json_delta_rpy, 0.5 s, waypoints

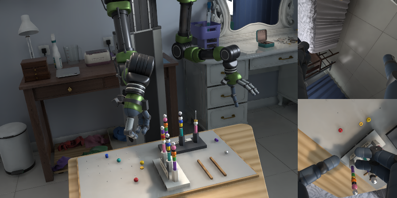R 560 -480 179, 0 1 -100, -49 87 1, 23, tips 0 -21 129, 12 20 131, -12 19 130. L 438 224 68, 66 0 -76, -75 6 -65, 126, tips 0 75 145, 12 -74 147, -12 -74 147. Base. Camera 1346 -957 670, -77 52 -37, 59 81 -9

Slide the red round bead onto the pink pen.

{"right": {"position": {"x": 2.3, "y": -26.4, "z": -132.9}, "rotation": {"roll": -0.5, "pitch": 0.0, "yaw": -9.7}, "grip": 0.19, "thumb": {"thumb_x": 0.0, "thumb_y": 0.7, "thumb_z": 0.4}, "index": {"index_x": 0.0, "index_y": -0.1, "index_z": 0.1}, "middle": {"middle_x": 0.0, "middle_y": -0.6, "middle_z": -0.5}}, "left": {"position": {"x": 0.0, "y": -0.1, "z": 0.0}, "rotation": {"roll": 0.1, "pitch": 0.0, "yaw": 0.0}}, "base": {"forward": 0.0, "left": -0.1, "turn_left": 0.0}}
